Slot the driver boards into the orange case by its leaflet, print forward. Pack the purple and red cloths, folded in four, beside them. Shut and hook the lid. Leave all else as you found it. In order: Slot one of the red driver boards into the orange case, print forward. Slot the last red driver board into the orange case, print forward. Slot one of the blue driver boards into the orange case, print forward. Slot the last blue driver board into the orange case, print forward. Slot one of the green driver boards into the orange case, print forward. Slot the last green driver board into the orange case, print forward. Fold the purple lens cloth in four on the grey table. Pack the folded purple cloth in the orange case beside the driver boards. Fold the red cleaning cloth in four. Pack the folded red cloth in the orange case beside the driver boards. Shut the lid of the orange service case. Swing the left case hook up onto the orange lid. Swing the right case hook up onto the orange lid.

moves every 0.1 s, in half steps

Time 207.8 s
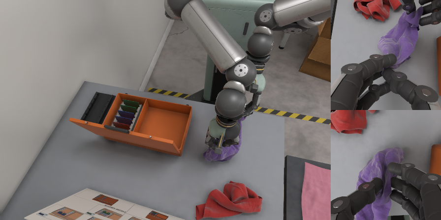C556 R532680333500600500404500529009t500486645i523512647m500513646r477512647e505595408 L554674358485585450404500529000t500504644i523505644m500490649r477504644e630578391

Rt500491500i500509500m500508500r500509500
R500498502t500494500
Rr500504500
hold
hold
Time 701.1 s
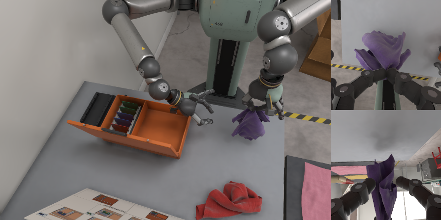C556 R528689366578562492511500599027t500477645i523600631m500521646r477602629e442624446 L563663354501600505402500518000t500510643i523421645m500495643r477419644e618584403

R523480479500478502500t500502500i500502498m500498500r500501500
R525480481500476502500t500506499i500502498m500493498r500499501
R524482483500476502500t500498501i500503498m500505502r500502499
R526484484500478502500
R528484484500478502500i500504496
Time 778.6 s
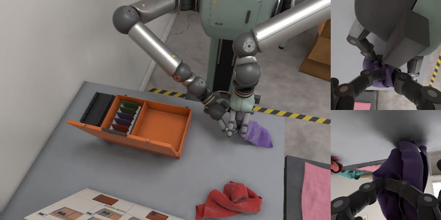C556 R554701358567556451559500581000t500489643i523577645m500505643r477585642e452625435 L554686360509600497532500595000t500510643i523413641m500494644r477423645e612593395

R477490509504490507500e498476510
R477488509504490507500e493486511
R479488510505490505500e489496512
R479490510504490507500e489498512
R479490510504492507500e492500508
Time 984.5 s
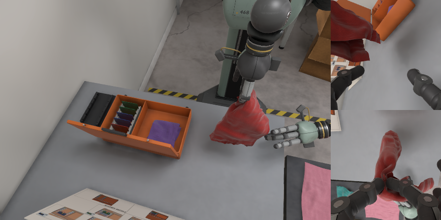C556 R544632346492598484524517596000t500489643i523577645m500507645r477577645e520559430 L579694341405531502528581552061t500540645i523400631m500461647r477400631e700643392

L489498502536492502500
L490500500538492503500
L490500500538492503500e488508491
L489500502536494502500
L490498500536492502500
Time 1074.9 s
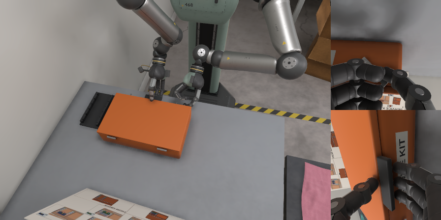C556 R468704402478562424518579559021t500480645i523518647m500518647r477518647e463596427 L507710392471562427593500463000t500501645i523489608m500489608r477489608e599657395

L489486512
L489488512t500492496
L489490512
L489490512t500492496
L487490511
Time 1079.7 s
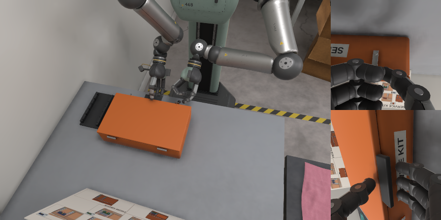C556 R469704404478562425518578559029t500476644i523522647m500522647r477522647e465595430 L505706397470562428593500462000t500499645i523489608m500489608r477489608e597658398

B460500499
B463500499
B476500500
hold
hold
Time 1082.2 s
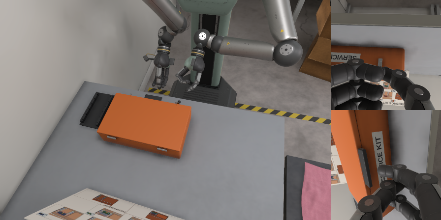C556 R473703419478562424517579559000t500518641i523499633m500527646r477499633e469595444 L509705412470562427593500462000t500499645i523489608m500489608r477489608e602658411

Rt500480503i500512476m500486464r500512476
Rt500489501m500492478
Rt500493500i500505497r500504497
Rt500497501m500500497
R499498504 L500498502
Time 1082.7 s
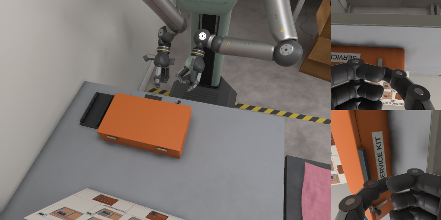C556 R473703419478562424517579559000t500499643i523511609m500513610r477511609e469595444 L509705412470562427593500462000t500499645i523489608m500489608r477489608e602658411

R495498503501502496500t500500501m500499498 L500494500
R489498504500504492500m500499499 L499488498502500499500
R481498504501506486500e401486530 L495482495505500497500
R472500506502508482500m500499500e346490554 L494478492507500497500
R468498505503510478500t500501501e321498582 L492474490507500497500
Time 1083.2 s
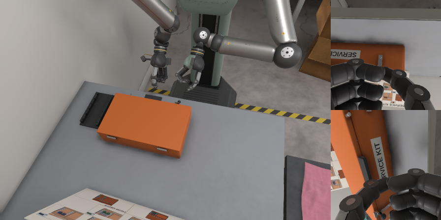C556 R469703420481565426527576559000t500499644i523511608m500512609r477511609e449593450 L508702411471565430593501462000t500499645i523489608m500489608r477489608e604664415

R466496506503510476500m500499500e328502604 L491472488507500497500
R466494506502510474500e345508620 L491470488507500496500
R466496504502510472500t500501500e353528636 L491470486507500496500
R464496504503512470500e368552646 L490472483509500496500
R460498503504512466500e389568651 L488474483509500496500
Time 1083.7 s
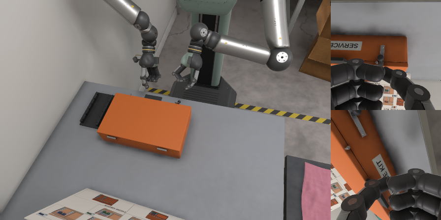C556 R460703420490571430552564557000t500500645i523511608m500512609r477511609e409599481 L506695407473572436592500462000t500499645i523489608m500489608r477489608e601675421

R458500505504514464500e412576650 L486476480510500494500
R460500505504514464500e438576635 L484480480510500494500
R460500505504514464500e460568620 L484488480509500496500
R497500503500500500500 L499500514496500501500 B500500499
hold
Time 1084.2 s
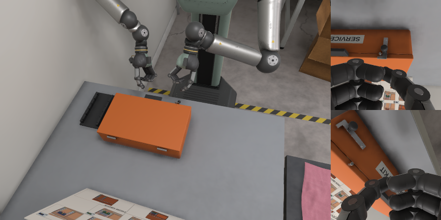C556 R456703421497573432563555555000t500500645i523511608m500511609r477511609e399607498 L503692404475577441592500462000t500500645i523489608m500489608r477489608e595680424

L508502508
R500500500
hold
B500503501
B500514501
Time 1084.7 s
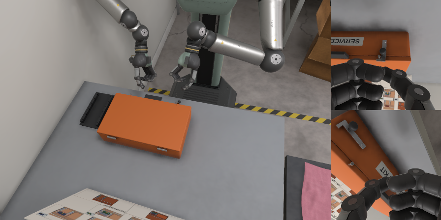C556 R456703421497573432563554555000t500500645i523511608m500511609r477511609e399607498 L504692404475575439592500462000t500500645i523489608m500489608r477489608e597679423

B500530501
B500543500
B500549500
B500547501
B500536501
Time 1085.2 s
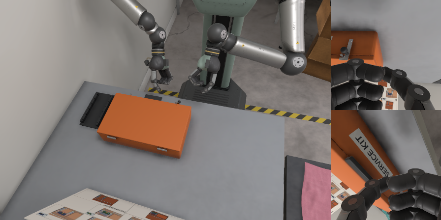C556 R478703414497573432563555556000t500500645i523511608m500511609r477511609e420607491 L526692398475575439593500462000t500500645i523489608m500489608r477489608e618679417

B500519500
hold
hold
hold
hold
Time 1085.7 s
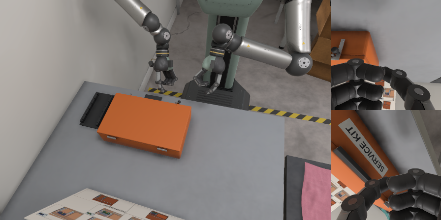C556 R480704413497573432563554555000t500500645i523511608m500511609r477511609e424607490 L528692397475575439592499462000t500500645i523489608m500489608r477489608e622679416

hold
hold
hold
hold
hold
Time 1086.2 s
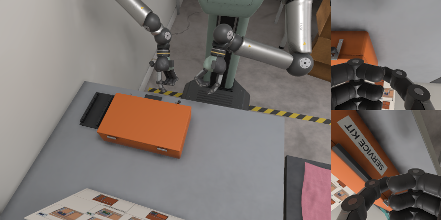C556 R481703413497573432563554555000t500500645i523511608m500511609r477511609e424607490 L529692397475575439592500462000t500500645i523489608m500489608r477489608e622679416

hold
R500498502 L500498500
R495498503499502498500e492514517 L498496500
R488498506499506494500e484530535 L492496498502502500500
R482500508498508489500 L487494495502502499500
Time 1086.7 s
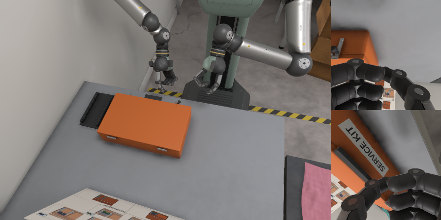C556 R480703413497573432565553554000t500500645i523511608m500511609r477511609e422610494 L528692396475576440592500461000t500500645i523489608m500489608r477489608e621679417

R473500510497510485500e480534567 L481494494502502499500
R466500513498514483500e482540576 L477494493504502499500
R464500512498514483500e485544574 L474494490504502499500
R462502514498516481500e494540579 L472494487504502499500
R460502513499516479500e497536575 L472496487504502499500
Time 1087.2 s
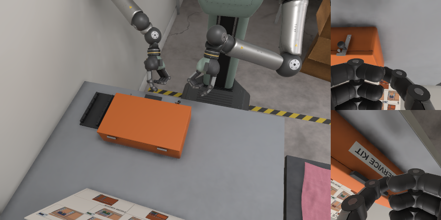C556 R471704416500572431579542544000t500500645i523511608m500511609r477511609e418621514 L521691393475578443592500460000t500500645i523489608m500489608r477489608e612682419

R460502513498516481500e501532568 L472496489502504499500
R460504513496516481500 L472496489502504499500
R462504512496514481500 L474496488504502499500
R460504511496514481500 L474498488504502499500
R462506512498516481500 L474500490
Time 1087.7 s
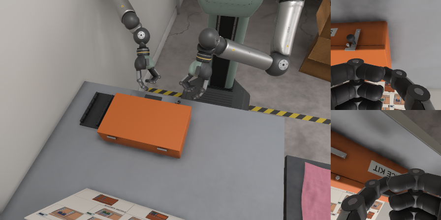C556 R460705418504570429591527532000t500500645i523511608m500511609r477511609e419626531 L513690390475581447590500457000t500500645i523489608m500489608r477489608e603685423

R462506512498516481500 L474500490500502500500
R460506511498516481500 L474502490500504500500
R460508513496518483500 L472504489
R462508512495518486500 L474504490502502500500
R462512512496520489500 L474504490
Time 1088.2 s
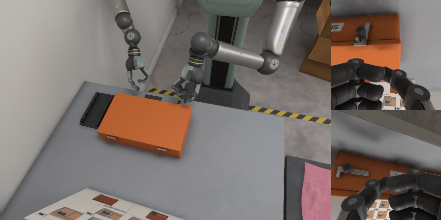C556 R449708421504568427598511516000t500500645i523511608m500511609r477511609e421628540 L505692387474582449589500455000t500500645i523489608m500489608r477489608e594686427

R463514510496522491500 L474506490500502500500
R461518507496524493500 L474510490
R461520507495524495500 L474510490500502500500
R463522508497524495500 L476510490502502500500
R468520507497522495500 L477510493502502500500
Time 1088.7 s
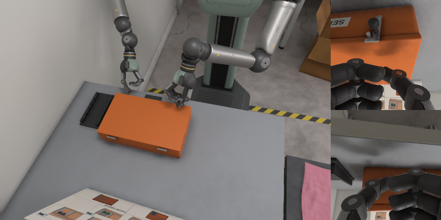C556 R437713423493566425600504494000t500500645i523511608m500511609r477511609e421629541 L497695383474583450589500454000t500500645i523489608m500489608r477489608e587686432

R472516504497518495500 L481508494500502500500
R479514503497514495500 L486506497500502500500
R485508503497510497500 L492504498
R493504503 L496502499
R500500502500502500500 L500500500
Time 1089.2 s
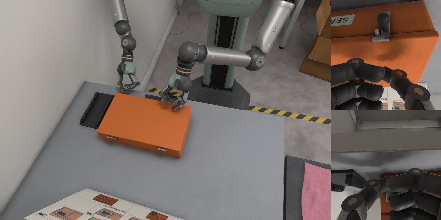C556 R432717423486564424598500482000t500500645i523511608m500511609r477511609e421629540 L493697382473583451588500453000t500500645i523489608m500489608r477489608e583687434

hold
hold
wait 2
R502496499 L504496501
L504496499
R502496499
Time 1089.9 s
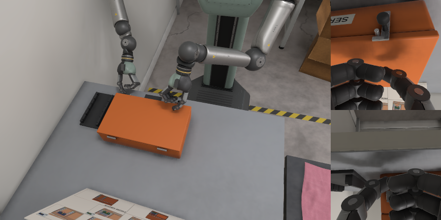C556 R432717423486564425598500482000t500500645i523511608m500511609r477511609e421629539 L493697382473583451588500453000t500500645i523489608m500489608r477489608e583687434

hold
hold
hold
R503500495 L501506502
R505504487 L501512502
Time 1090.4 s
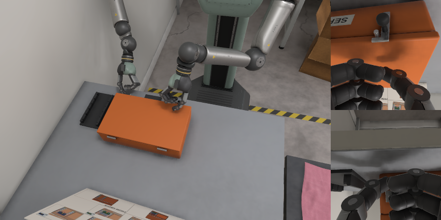C556 R432717422486564425598500482000t500500645i523511608m500511609r477511609e420629538 L493698382473583451588500453000t500500645i523489608m500489608r477489608e583687435

R506506481 L502516500
R507504477 L502514500
R509500479 L504512501
R508498485 L503508503
R506498493 L503508503
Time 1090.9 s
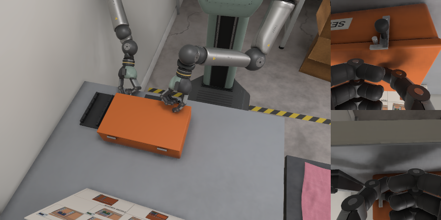C556 R433718417486564425598500482000t500500645i523511608m500511609r477511609e419629531 L493700381473582450588501453000t500499644i523489608m500489608r477489608e583688436

Lt500501501
hold
Lt500502502
R502498500
R507496497
R509492496
R507490497e503504503
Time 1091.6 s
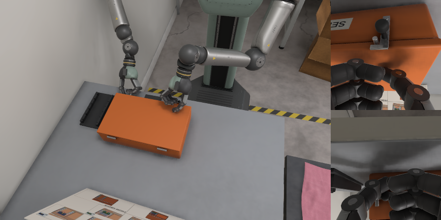C556 R435718416486564425598500482000t500500645i523511608m500511609r477511609e419629530 L493700381473582450588501453000t500499645i523489608m500489608r477489608e583688436

R500490500e502504509 Lt500503502
R498488501
R498484500
R500482500t500501500
R500482500 Lt500503502
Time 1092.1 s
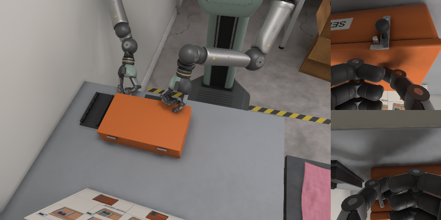C556 R434715416486564425598500482000t500500645i523511608m500511609r477511609e419629533 L493700382473582450588501453000t500499645i523489608m500489608r477489608e583688436

R502482500
R504482501
R504482499 Lt500504502
R504484499
R504486499t500501499
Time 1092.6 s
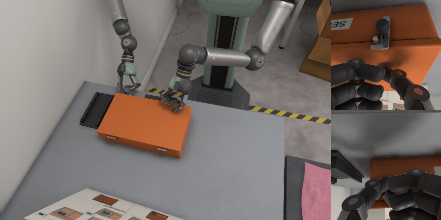C556 R434711416486564425598500482000t500500646i523511608m500511609r477511609e419628534 L493700382473582450588501452000t500499645i523489608m500489608r477489608e583688436

R506488499
L504510501
hold
hold
R504494501
R506492499t500502499
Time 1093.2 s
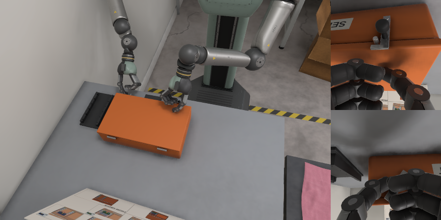C556 R435710416486564425598500482000t500499645i523511608m500511609r477511609e419628535 L493700382473582450588501452000t500500645i523489608m500489608r477489608e583688436

R508488500 Lt500504503
R509486498
R509486498 Lt500505503
R511488496
R513490497
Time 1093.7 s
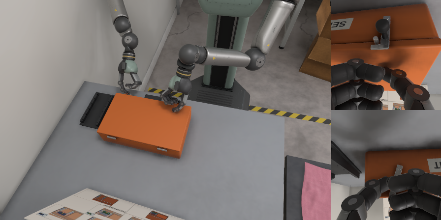C556 R436707415486564425598500482000t500500645i523511608m500511609r477511609e419628535 L493700382473582450588501452000t500499645i523489608m500489608r477489608e583688436

R513490497
R511490498
R509492498
Rt500503499
hold
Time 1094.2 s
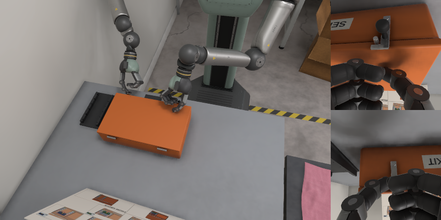C556 R438705415486564425598500482000t500500645i523511608m500511609r477511609e419628534 L493700382472582450588501452000t500500645i523489608m500489608r477489608e583688436

R504498501
hold
hold
R501498502 L504502501t500506502
R499498506 L504492501
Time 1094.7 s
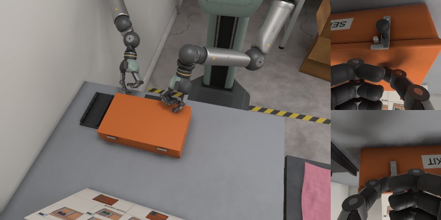C556 R438705415486564425598500482000t500500645i523511608m500511609r477511609e419628534 L493700382473583451588501452000t500500645i523489608m500489608r477489608e583688436

R501498513 L504478501
R504496519t500501499 L505460505t500501501
R507494522t500499500 L506446510t500497499
R507494522 L506446510t500496498
R505496514t500498501 L503464505
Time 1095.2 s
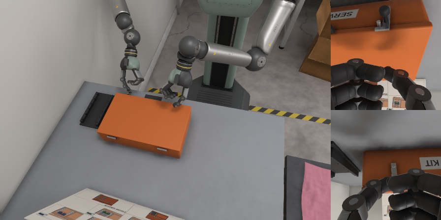C556 R439705419486564425598500482000t500501644i523511608m500511609r477511609e420628539 L494690383473583451588500453000t500502646i523489608m500489608r477489608e583684431

hold
R502498500 L502498500
Lt500499500
B499500500
B491500500
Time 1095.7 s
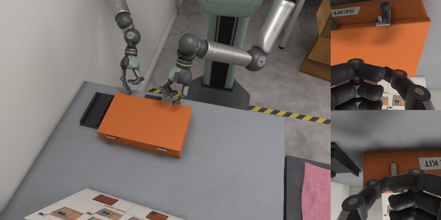C556 R439705420486564425598500482000t500500645i523511608m500511609r477511609e421628540 L493688383473583451588500453000t500500645i523489608m500489608r477489608e582683431

B475500500
B460500500
B452500500
B450500500
B457500500
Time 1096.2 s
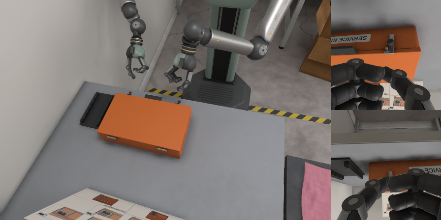C556 R445704440486564425598500482000t500500645i523511608m500511609r477511609e427628560 L500688403473583450588500453000t500500645i523489608m500489608r477489608e588683450

B472500500
hold
hold
hold
hold
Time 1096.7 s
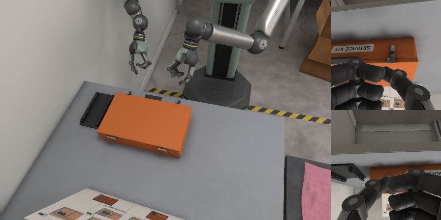C556 R447705445486565425598500482000t500500645i523511608m500511609r477511609e428628565 L501689408473583451588500453000t500500645i523489608m500489608r477489608e590683457

hold
hold
hold
hold
hold
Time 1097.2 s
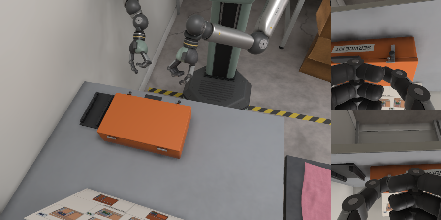C556 R447705446486564425598500482000t500500645i523511608m500511609r477511609e428628566 L501688409473583451588500453000t500500645i523489608m500489608r477489608e590683457

hold
Ri500500501r500501501
Rt500487505i500504513m500504513r500505513
Rt500463508i500522532m500522532r500523532
Rt500440504i500548537m500548537r500548537
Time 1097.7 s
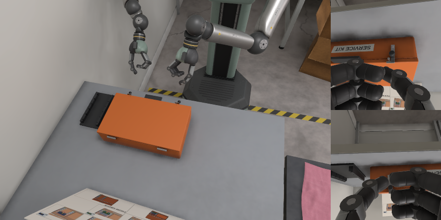C556 R447705446486564425598500482010t500489649i523517623m500517623r477517624e428628566 L501688409473583451588500453000t500500645i523489608m500489608r477489608e590683457

Rt500440497i500557523m500556523r500557523
Rt500457494m500541507r500541507
Rt500472492
Rm500507499r500506499
hold
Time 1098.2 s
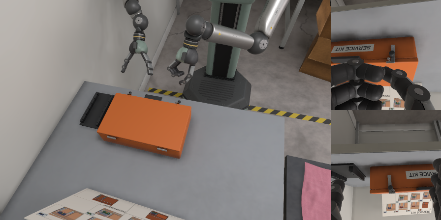C556 R447705446486564425598500482126t500428646i523573647m500573647r477573647e428628566 L501688409473583451588500453000t500500645i523489608m500489608r477489608e590683457

Ri500501500 Lt500501500i500500501m500500501r500500501
Lt500513505i500496513m500496513r500495513
Lt500538508i500478532m500477532r500477532
Lt500559504i500452537m500452537r500451537
Lt500557498i500443523m500443523r500443523
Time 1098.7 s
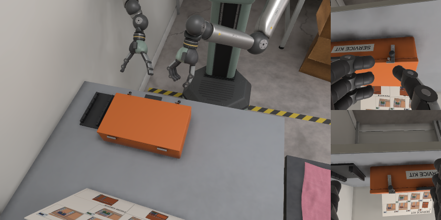C556 R447705446486564425598500482126t500425645i523574647m500574647r477574647e428628566 L501688409473583451588500453043t500529653i523468640m500468640r477468640e590683457

Lt500541495m500459507
Lt500528493
Lt500516494m500493499r500494499
hold
Li500499500m500499500
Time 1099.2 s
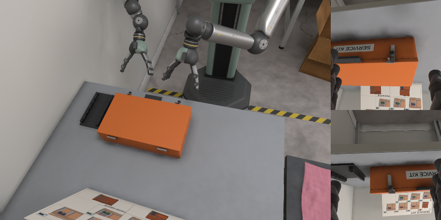C556 R447705446486564425598500482126t500425645i523574647m500574647r477574647e428628566 L501688409473583451588500453126t500574646i523427647m500426647r477426647e590683457

Lt500502499
hold
hold
hold
hold
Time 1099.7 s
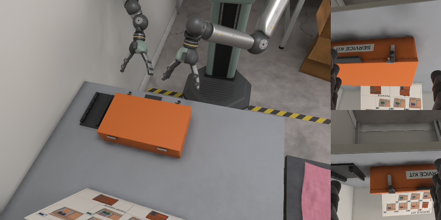C556 R447705446486564425598500482126t500425645i523574647m500574647r477574647e428628566 L501688409473583451588500453126t500576645i523426647m500425647r477426647e590683457

hold
hold
hold
hold
hold
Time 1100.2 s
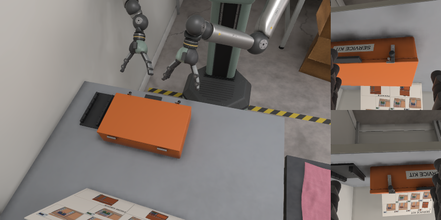C556 R447705446486564425598500482126t500425645i523574647m500574647r477574647e428628566 L501688409473583451588500453126t500576645i523426647m500425647r477426647e590683457

done
